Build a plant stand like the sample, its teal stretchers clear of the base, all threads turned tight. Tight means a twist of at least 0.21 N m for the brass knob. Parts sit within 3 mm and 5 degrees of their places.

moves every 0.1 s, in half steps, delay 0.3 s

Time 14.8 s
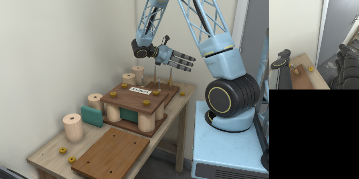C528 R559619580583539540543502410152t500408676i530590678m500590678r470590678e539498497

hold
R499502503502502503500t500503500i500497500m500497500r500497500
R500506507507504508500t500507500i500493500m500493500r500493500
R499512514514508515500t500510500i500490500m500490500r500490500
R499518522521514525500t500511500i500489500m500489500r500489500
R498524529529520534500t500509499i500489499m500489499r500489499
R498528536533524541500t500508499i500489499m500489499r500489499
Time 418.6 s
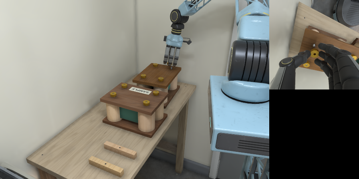C528 R549633610484599500485498401024t500477676i530522677m500525680r470513677e616498533

R518506499t500509497i500499500m500484495r500499500
R518508499
R511508498
R502510499
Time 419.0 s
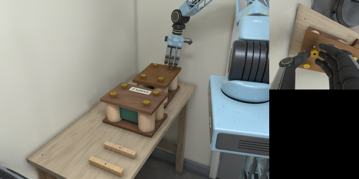C528 R552634610484599500485498401024t500477676i530523677m500525680r470514677e617498533

R493510500m500485495
R493508500
R497508499
R500508500
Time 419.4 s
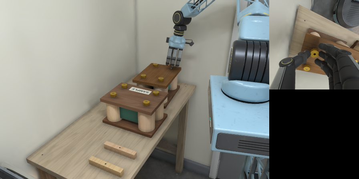C528 R553636610484599500485498401024t500477676i530522677m500525680r470513677e618499534

R500506500
hold
hold
R497502499499502491500t500506498m500489497
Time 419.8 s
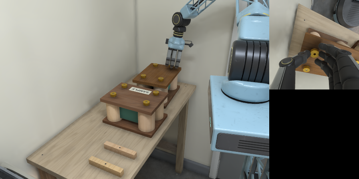C528 R552638610484599500485498401024t500477676i530522677m500525680r470513677e617500535

R497506499499506482500t500502499m500496499
R493508500500508477500t500499500m500501500
R496506500500514477500i500499500m500500499
R497504499500544484500t500501500m500499500
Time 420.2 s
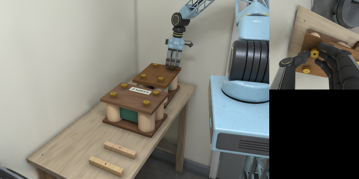C528 R552638610490599500483498401025t500476676i530522677m500525680r470513677e612499535

R499502498499578494500t500501500i500498500e451484496
R501500497501598497500i500497500
R501500497502604499500i500497500
R498500497502604499500t500502499i500497500m500497499
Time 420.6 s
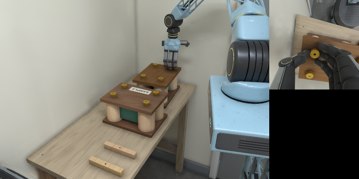C528 R552639610500600500455500411028t500475677i530521677m500527680r470513677e600496535

R498498497500604500500t500503499m500497499
R498498497499604498500m500499500
R496498498499606498500e453492491
R496498498501606497500t500504499m500499500
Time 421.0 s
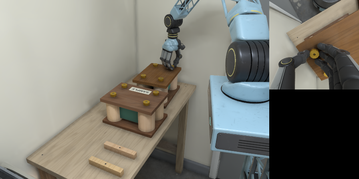C528 R552639609500600501407500464027t500475677i530518677m500525680r470513677e590492533

R497498499502606499500
R496498500502606499500t500505499
R496500500500606500500
R496500500500608500500
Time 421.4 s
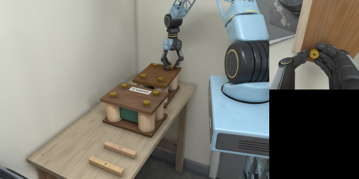C528 R552639609501600500407501538027t500475677i530518677m500525680r470513677e580491530

R496500500500610500500t500506498
R494498501501610497500
R497498502501608497500t500507498
R497498502502608499500
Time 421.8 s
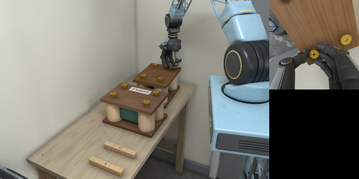C528 R551639609500600499460500592027t500474677i530518677m500525680r470513677e570490528

R499498503502608499500t500507498e456504491
R499500503500608500500
R499500503500608500500
R501498502502606499500t500506498
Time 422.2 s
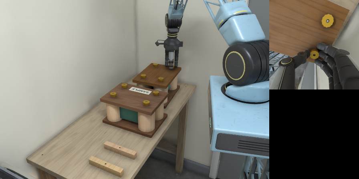C528 R551639609500600500535500594026t500476677i530518677m500526680r470513677e559491526

R501498502501604497500t500506498
R501500502499604498500m500498499
R503500501499604498500m500497499
R502498499502604499500
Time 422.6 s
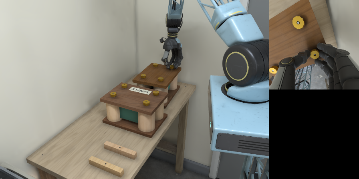C528 R551639609499600500593501536026t500477676i530518677m500527680r470513677e549492524

R502498499502604499500m500496499
R502498499502604499500
R502500499499602498500
R501498497499600498500t500504498m500495498
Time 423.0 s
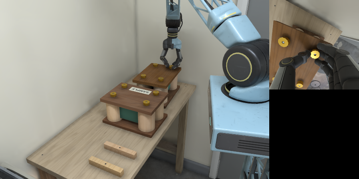C528 R551639610499600500593501463026t500477676i530518677m500527680r470513677e539496521

R501498497500600500500t500504499m500494498
R500498496502600499500
R498500497502598499500
R496500498499596498500m500494499
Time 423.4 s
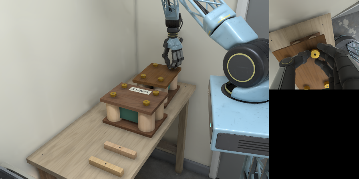C528 R551639610499600500553501416026t500477676i530518677m500527680r470513677e530501519

R497500499500582500500
R497498499500548500500m500494499
Rm500493498
hold
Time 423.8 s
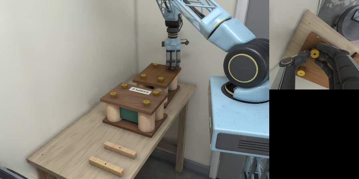C528 R552639609500600501485501401026t500477677i530518677m500526680r470513677e521506517

hold
R499502498500494500500t500503498i500502500m500495498r500502500
R499504498500492500500t500498498i500505500m500499498r500506500
R499506498500490500500t500494498i500510501m500502498r500513501
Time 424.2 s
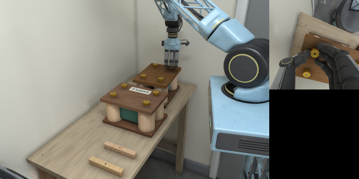C528 R551639609500600501483501402026t500476677i530518677m500526680r470513677e520507517

R499506498500484500500t500492498i500510501m500503498r500514501
R500504500500456500500t500492499i500508501m500503498r500511501
R500502500498424501500t500495501m500503500r500507501
R502500499498406501500
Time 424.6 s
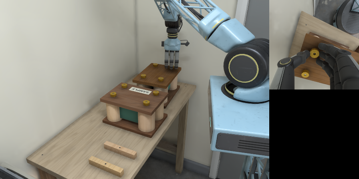C528 R551640609500600501490501401031t500472675i530525677m500527678r470523677e521507517

R502500499500402500500
R500500500500402500500
R500500500500400500500
R500498500498400501500
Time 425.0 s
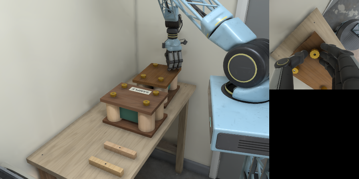C528 R551640609500600500548500412039t500467676i530529678m500530678r470530678e528502519

R500500500499400503500
R499498498499398503500
R502500499500398500500e555478512
R500498500500396500500
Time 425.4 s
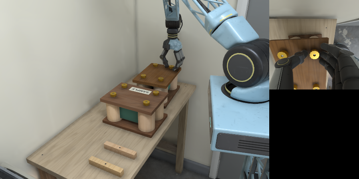C528 R551640609499600500596501473039t500467676i530529678m500530678r470530678e537497521

R500500500498396501500
R500500500498394501500
R500500500499394503500
R500500500499394503500
